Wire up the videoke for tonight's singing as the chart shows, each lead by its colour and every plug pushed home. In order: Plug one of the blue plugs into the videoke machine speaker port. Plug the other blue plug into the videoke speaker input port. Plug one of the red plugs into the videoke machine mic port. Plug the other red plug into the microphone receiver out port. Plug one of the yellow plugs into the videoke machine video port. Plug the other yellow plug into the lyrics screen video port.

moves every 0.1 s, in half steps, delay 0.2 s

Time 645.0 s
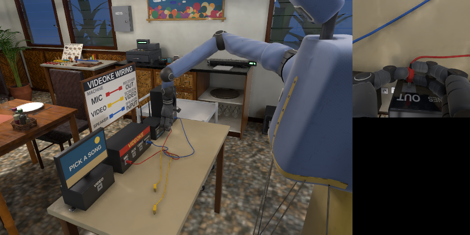C525 R478678593497600501463500407006t500484658i515511659m485513660e568547639

Re493500496
hold
R498496499
hold
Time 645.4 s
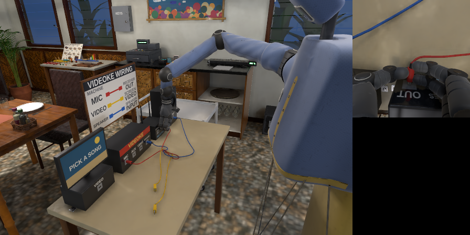C525 R477678594497600501463500407006t500484658i515511659m485513660e567546638

hold
Rt500513493i500489495
Rt500507496i500497497m500495496
Rt500499500i500505500m500503499
Rt500496501i500508501m500506500
Rt500495501i500508501m500505500
Rm500504500
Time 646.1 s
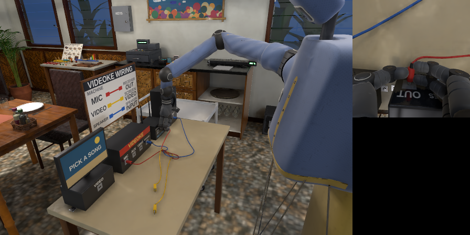C525 R477678594497600501463500407013t500481658i515516660m485517660e567546638

Ri500502500m500501500
Rt500501500
R509498496501500503500t500501500i500499500
R517498494504498509500
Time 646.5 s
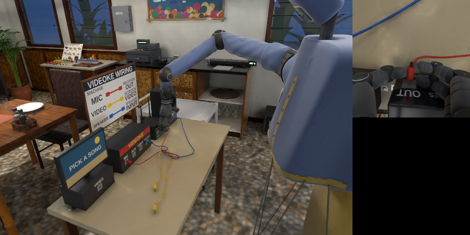C525 R477678594497600501463500407018t500479659i515520660m485519660e567546638

R518498492504496509500
R511496493
hold
hold
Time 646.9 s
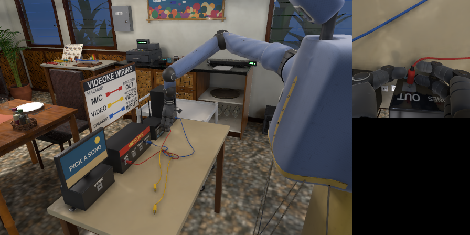C525 R479678593492600503464500407017t500480659i515519660m485519660e571547640

Rt500504500i500495500m500496500
Rt500505500m500495500
Ri500495500m500495500
Rt500498500i500494499m500495500
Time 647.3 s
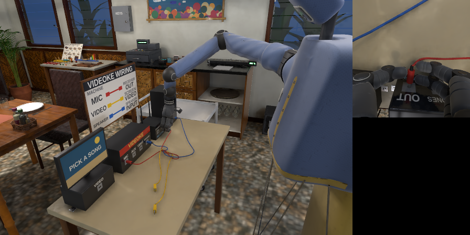C525 R479678593492600503464500407012t500482659i515517661m485517660e571547640

Ri500493499m500499500
Ri500493499
Ri500493499
R503498499t500503499i500497498m500498499
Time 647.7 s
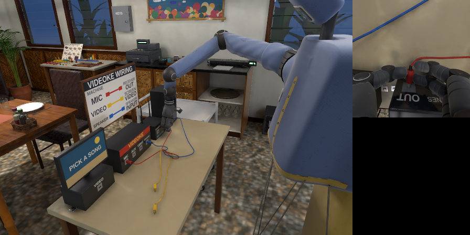C525 R479678593492600503464500407011t500480659i515513662m485514660e571547640

Rt500508496i500494495m500494497
Rt500512494i500490493m500490495
Rt500513493i500489493m500490495
R497496501i500489494
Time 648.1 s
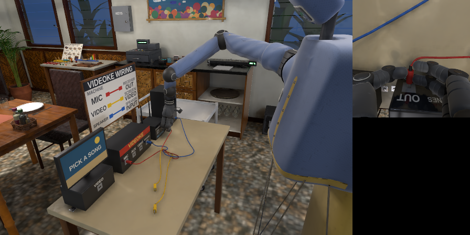C525 R479678593492600503464500407008t500482658i515512661m485513660e571547641

R492496502m500490495
R489496503
R488496505m500489495
R485496505i500489494
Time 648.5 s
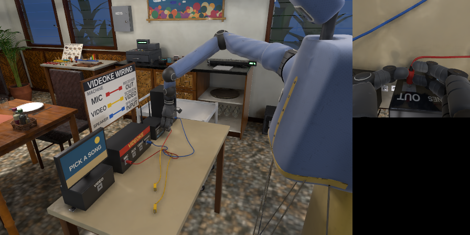C525 R479678594492600503464500407006t500484657i515511660m485513660e571547640

R484496507
R484496507
R485498505
hold
